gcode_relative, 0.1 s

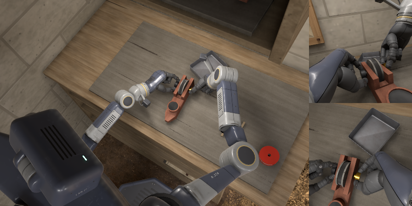R 583 18 60, -54 52 -66, 80 8 -59, 9, tips 15 30 124, 15 64 125, 7 43 69, -9 40 61, -21 40 55. L 569 98 61, 49 -53 -69, -84 -8 -54, 12, tips 15 -27 124, 15 -64 125, 7 -43 68, -10 -40 60, -21 -39 54. Base. Camera 96 -312 1165, 28 35 -89, 56 -82 -14

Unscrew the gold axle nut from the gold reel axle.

T1 G91 G1 X0.0 Y0.0 Z0.0 A0.4 B-5.9 C0.0 S0.0
T1 M100 (middle) 0.0 0.0 -1.0
T1 M100 (ring) 0.0 0.0 -1.0
T1 M100 (little) -0.5 -0.2 -1.6
T2 G91 G1 X1.3 Y0.9 Z0.6 A-0.6 B5.8 C0.3 S0.0
T2 M100 (middle) 0.1 -0.1 -1.8
T2 M100 (ring) 0.1 -0.9 -1.4
T2 M100 (little) -0.4 -1.1 -1.2
